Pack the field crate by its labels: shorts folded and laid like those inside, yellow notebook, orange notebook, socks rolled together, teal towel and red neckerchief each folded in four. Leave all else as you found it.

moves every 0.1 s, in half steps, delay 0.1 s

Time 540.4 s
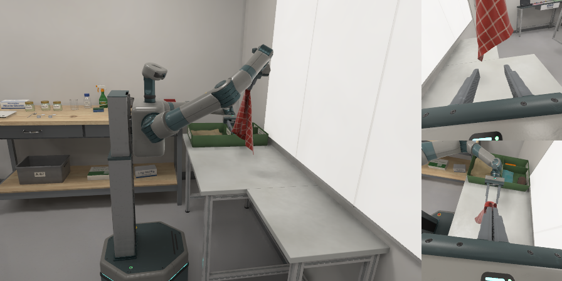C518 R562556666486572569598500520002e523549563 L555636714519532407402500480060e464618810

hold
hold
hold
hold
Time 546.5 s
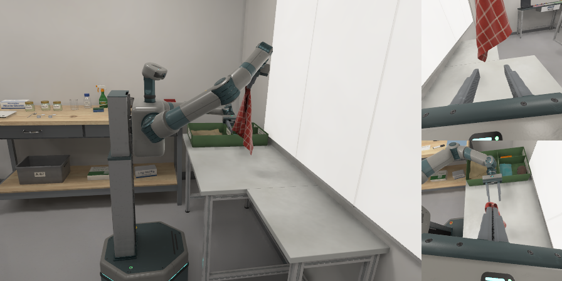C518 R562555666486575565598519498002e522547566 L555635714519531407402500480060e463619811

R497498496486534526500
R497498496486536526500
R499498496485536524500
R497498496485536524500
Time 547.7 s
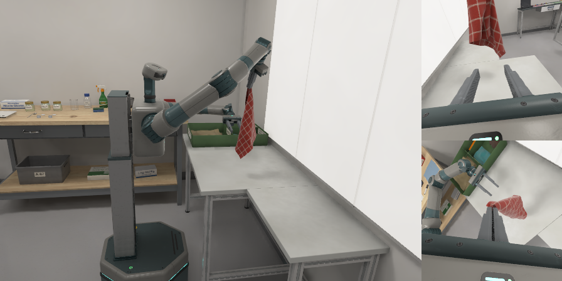C518 R562555665489583555561549438002e519539572 L555635714519531407402500480060e464619811

R497498496491538523500
R499498496491538521500
R497498494491538521500e501498510
R497498494491538521500
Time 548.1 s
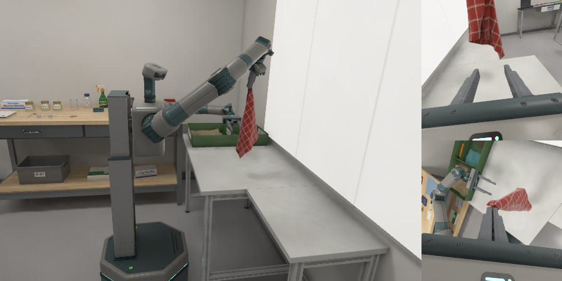C518 R562555665489585552539552424002e518537573 L555635714519531407402500480060e464619811

R497498496493538523500
R499500496493538523500
R497500496495538523500
R497498496495538523500
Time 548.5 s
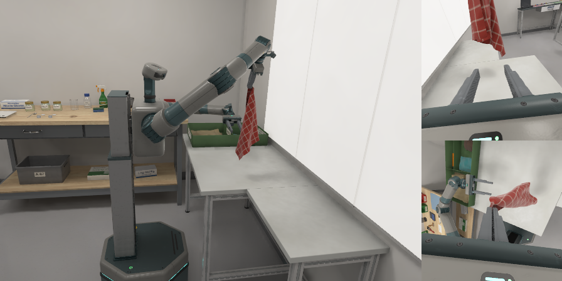C518 R562555665489585551514552416002e518536574 L555635714519531407402500480060e464619811

R497498496495538523500e507504505
R497496496495538523500
R497498496495538523500
R499498496495540523500
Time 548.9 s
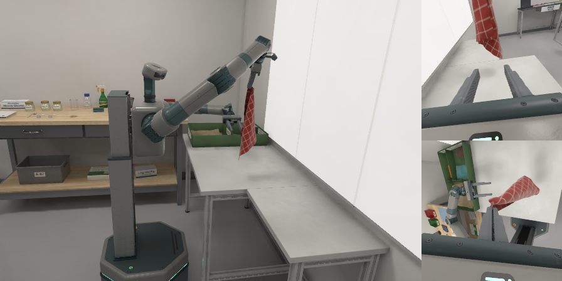C518 R562555664489585551489550414002e517536574 L555635714519531407402500480060e463619811

R497498496497540523500e504504501
R497498496497538523500
R497498494497538523500e508512499
R497498494497538525500
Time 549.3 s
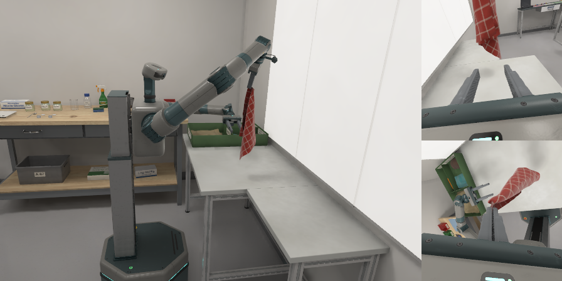C518 R562555664489585551463545418002e517536574 L555635714519531407402500480060e464619811

R497498496499538524500
R497498496499538524500e512514496
R497498496499538524500
R499500496499538524500
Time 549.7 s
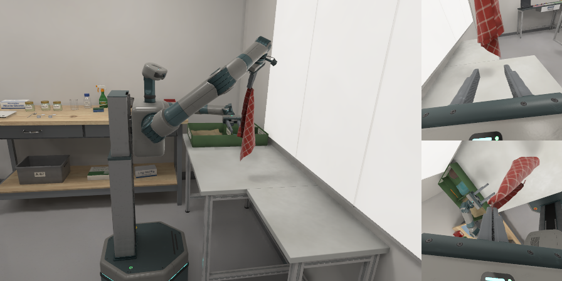C518 R562555664489584553441537429002e517537572 L555635714519531407402500480060e464619811

R499500496499538524500e508510497
R499500496500538526500
R497498496500536526500e509514495
R497498494500536526500
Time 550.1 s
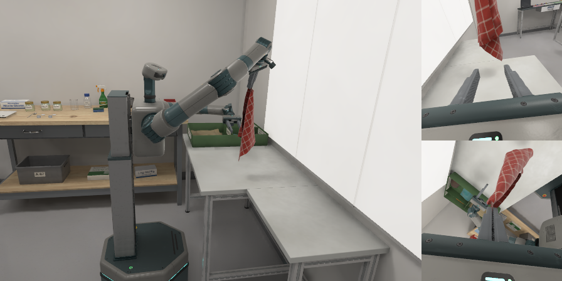C518 R562555664489583555422527444002e518539571 L555636714519531407402500480060e464619811

R497498494500536526500e509514493
R497498494500536526500e511518492
R497498496502536526500
R497498496500536528500
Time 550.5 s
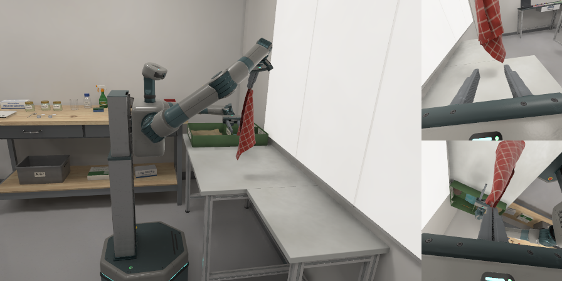C518 R562555663488581558409514462002e519540569 L555635714519531407402500480060e463619811

R498498498502534526500
R497498496501526520500
hold
hold
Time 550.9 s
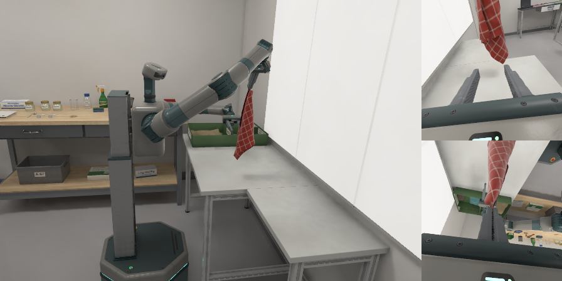C518 R562555663487579560402501479002e519541567 L555635714519531407402500480060e464619811

R498498498
hold
hold
hold
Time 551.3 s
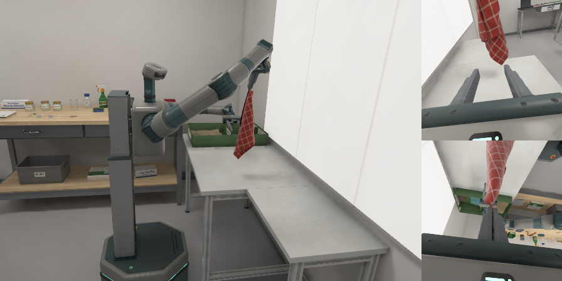C518 R562555663487579561402500480002e519541566 L555635714519531407402500480060e464619811

hold
hold
hold
hold
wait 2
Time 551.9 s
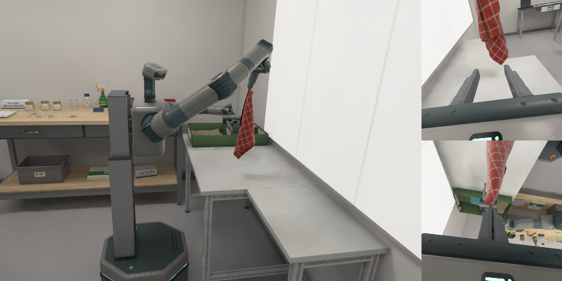C518 R562555663487579561402500480002e519541567 L555635714519531407402500480060e464619811

hold
hold
hold
hold
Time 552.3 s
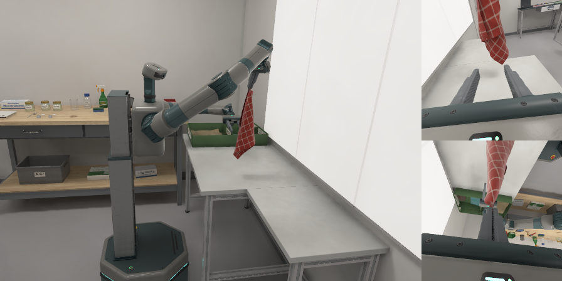C518 R562555663487579561402500480002e519541567 L555635714519531407402500480060e464619811

hold
R500498498 L497498496498500500500
R506500499504502499500 L498496488498494498500
R512500500508506501500 L497494480498486498500
R518502501512508500500 L496490472498480498500
R520500501514510502500 L494488469496478499500
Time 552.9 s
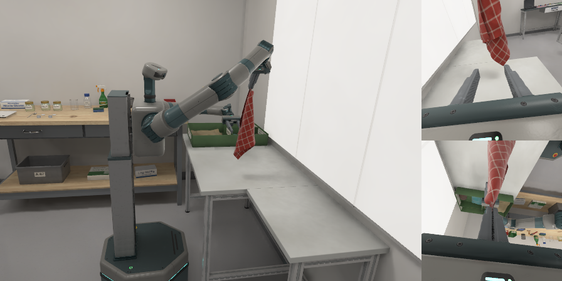C518 R564556663488577563402500482002e519542566 L555635712524530408403500475060e463619811

R520500501516510502500 L496488468495478497500
R522500501516510502500 L496488470495476497500
R522502501516510500500 L496490470495476497500
R520502501514508500500 L494488469495476497500
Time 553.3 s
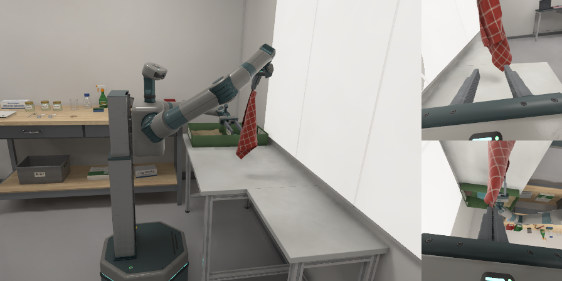C518 R568556664491571570401501487002e520545562 L554634707536528411407501463060e459618813

R520500501514508500500 L496488468495478497500
R521500503514510502500 L496488468495478497500
R521502503516510502500e514534486 L497490466496478499500
R523502503516510502500e516538486 L493488467495478497500
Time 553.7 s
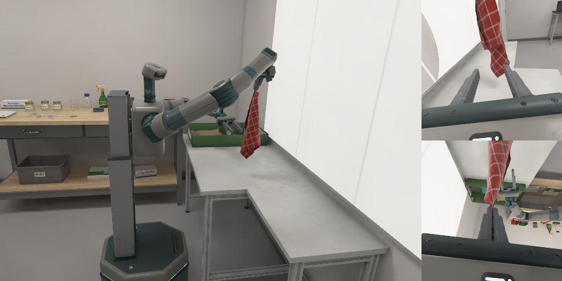C518 R572557664495565576400501493002e521550558 L554632701550525417414501449060e458610815

R520500501514508500500 L492486461495482497500
R518500499512508500500 L491486467495482497500
R516500500512508500500 L492486473496482499500
R518500501514508500500 L493488479496480499500
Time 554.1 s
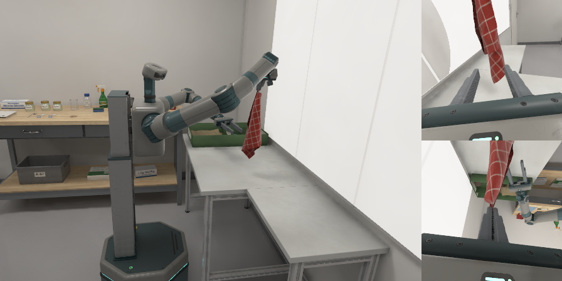C518 R576557665499559581400501498002e523555555 L553630695559521422420501440060e463587811

R518500501514508502500 L495490480498478498500
R521500503514508502500 L497492478498476498500
R521502503514510502500 L499492476498476498500
R523502503514510500500 L496492474498476498500
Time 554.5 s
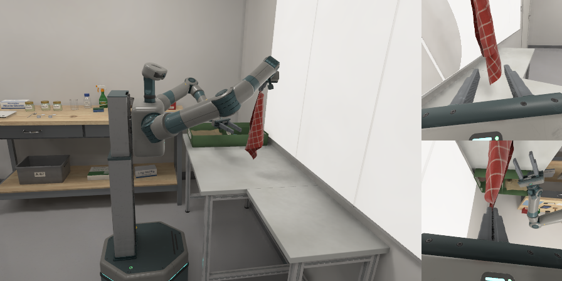C518 R579557665501553585400500501002e523557554 L552629692567518428427500432060e468574804

R518500501512508500500 L497494476500478498500
hold
R502498502
R498498502502502500500
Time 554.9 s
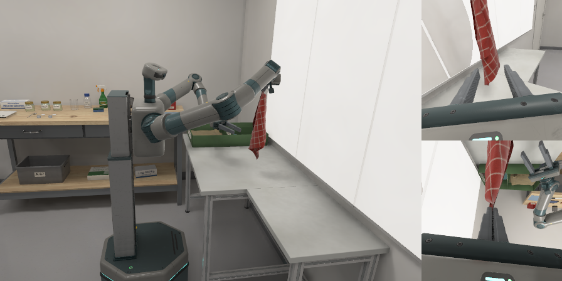C518 R582558665505547588400500506002e524561551 L552628688575518436435500424060e476565795

hold
hold
hold
hold
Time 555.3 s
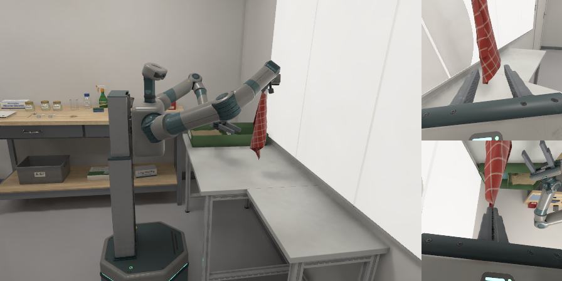C518 R582558665506547588400500506002e523561551 L552628689575518436435500424060e476565795

hold
hold
hold
hold
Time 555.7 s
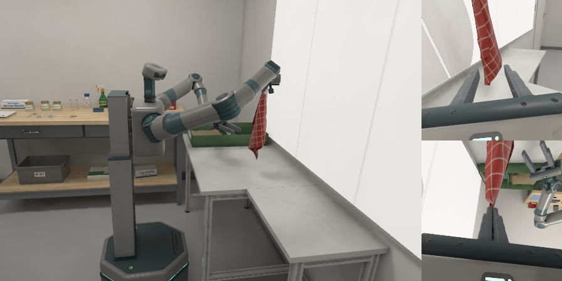C518 R582558665506547588400500506002e523561551 L552628689575518436435500424060e476565795

hold
hold
hold
hold
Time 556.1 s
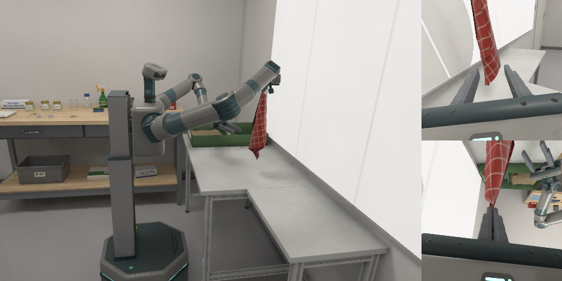C518 R582558665506547588400500506002e523561551 L552628689575518436435500424060e476565795

hold
R492498499502498500500 L504496499498506500500
R486496498504496499500 L512496500498514498500
R481496497506494501500 L518494501498520498500
R479496497508494501500 L519496505500522498500
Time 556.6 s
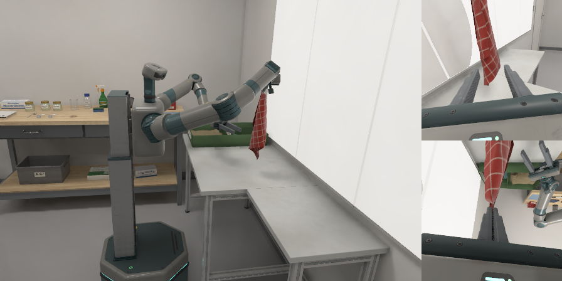C518 R582558665505546589400500505002e523561550 L553628688573517434433500426060e476567796

R479496497508494501500 L519494503498522500500
R479494497508494501500 L519494503498522500500
R479494497506492501500 L516494498498522498500
R479496495506494501500 L519498503500520498500
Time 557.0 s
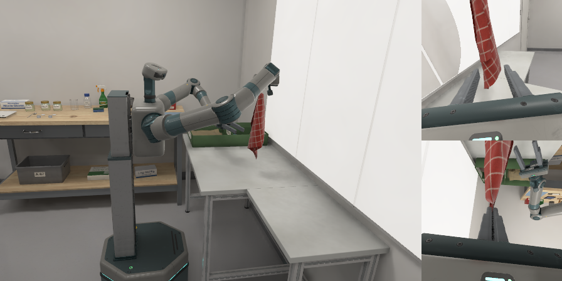C518 R579557665502542591400499502002e523564548 L557627688564516425424499435060e472576802

R481496497506494499500e507524495 L522502501502516500500e490646532
R483496496506496499500e507526495 L523500505502512500500e489662524
R484496498506496499500e510524499 L515496508500512498500e486668514
R483496496506494501500 L514494512498514498500e490658501
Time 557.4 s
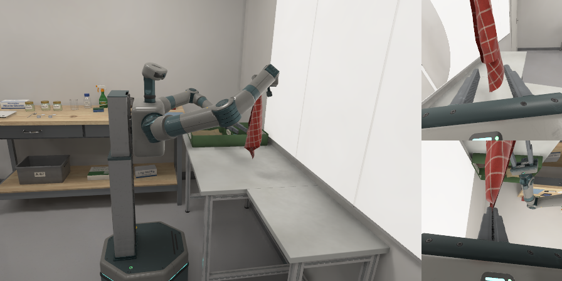C518 R576557664498539592400500498002e524568546 L561627688555517418417500444060e470603808

R481494497506494501500 L514492510498518498500e498646488
R481494495508494501500 L515492506498520498500e513624474
R481496495508494501500e507526495 L519492503498522498500e520606467
R481496495508494501500e510530497 L521492503498522498500
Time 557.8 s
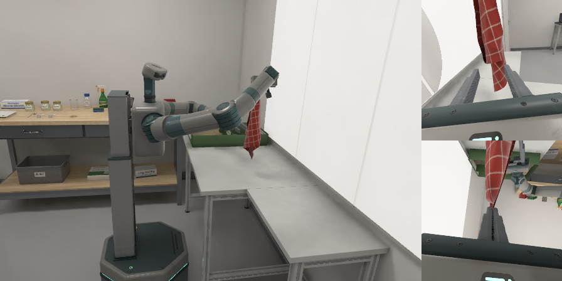C518 R574556664496536593400499496002e524570545 L563627690548517414413500451060e470620807

R479496495508494499500e512532500 L518492501496522499500
R479494497508494499500 L518492501498520498500
R479496497506494501500 L518492501498520498500
R477494497506492501500 L520492501498520498500
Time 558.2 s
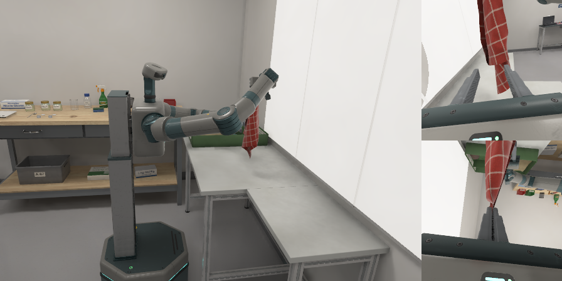C518 R571556663493532595400500492002e525575544 L567626691537515408407500463060e474631801

R479494495506494501500e510526503 L519494503498520498500
R483496496506496499500e508522501 L512496502498514498500
R492498497504498499500 L506496501
R494498499
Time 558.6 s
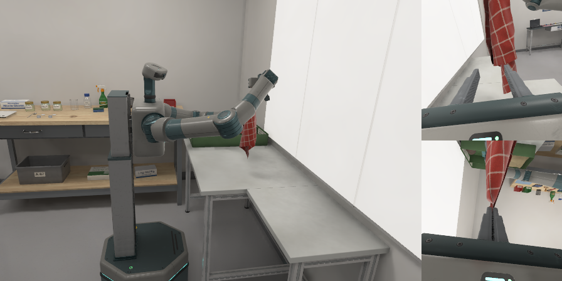C518 R568556662489528595401500489002e526579543 L571626691526514404403500474060e480634795

hold
L498498500500500500500
hold
R498498500
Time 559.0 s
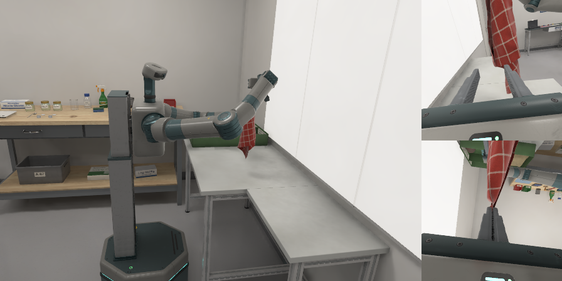C518 R568555662489527596401500488002e526579543 L571625691525514404403500474060e480634795

hold
hold
R496498503
hold
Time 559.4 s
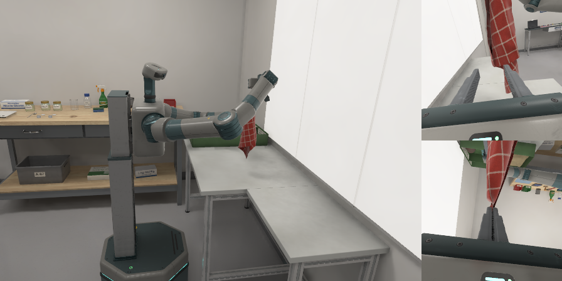C518 R568555662489527596401500488002e526579543 L571626691525514404403500475060e480634795

hold
hold
hold
hold
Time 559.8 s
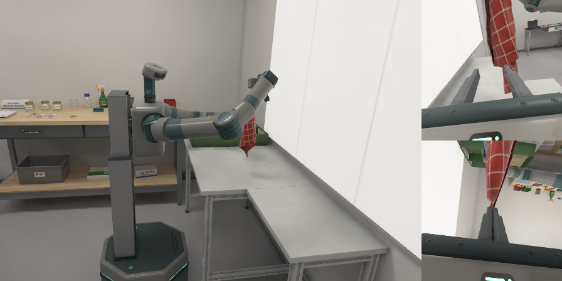C518 R568555663489527596401500489002e526579543 L571626691525514404403500475060e480634795

hold
hold
L506480487500502500497
L516464471498504500495
L525450460496504499500
